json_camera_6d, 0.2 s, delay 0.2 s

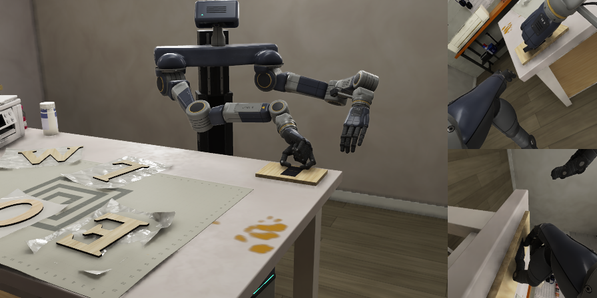R 222 64 1469, -37 81 -46, 87 12 -48, 17, tips 16 25 106, 17 70 107, 6 44 65, -10 42 58, -22 41 53. L 429 -6 1579, 2 96 28, 47 -26 85, 96, tips 15 37 106, 21 -130 107, 4 -130 109, -12 -131 105, -31 -125 83. Camera 499, -2 -96 -29
{"right": {"position": [0.222, 0.064, 1.469], "rotation": [0.333, 0.574, 0.748, 0.868, 0.122, -0.481], "gripper": 0.017, "thumb": [0.016, 0.025, 0.106], "index": [0.017, 0.070, 0.107], "middle": [0.006, 0.044, 0.065], "ring": [-0.010, 0.042, 0.058], "little": [-0.022, 0.041, 0.053]}, "left": {"position": [0.429, -0.006, 1.579], "rotation": [-0.885, -0.118, 0.451, 0.466, -0.259, 0.846], "gripper": 0.096, "thumb": [0.015, 0.037, 0.106], "index": [0.021, -0.130, 0.107], "middle": [0.004, -0.130, 0.109], "ring": [-0.012, -0.131, 0.105], "little": [-0.031, -0.125, 0.083]}}

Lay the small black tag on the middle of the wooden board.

{"right": {"position": [0.220, 0.058, 1.468], "rotation": [0.331, 0.573, 0.749, 0.868, 0.126, -0.480], "gripper": 0.034, "thumb": [0.016, 0.013, 0.108], "index": [0.016, 0.080, 0.109], "middle": [0.006, 0.043, 0.073], "ring": [-0.010, 0.040, 0.065], "little": [-0.022, 0.040, 0.057]}, "left": {"position": [0.429, -0.006, 1.579], "rotation": [-0.884, -0.118, 0.451, 0.466, -0.260, 0.846], "gripper": 0.096, "thumb": [0.015, 0.037, 0.106], "index": [0.021, -0.131, 0.107], "middle": [0.004, -0.130, 0.108], "ring": [-0.012, -0.131, 0.105], "little": [-0.030, -0.125, 0.083]}}
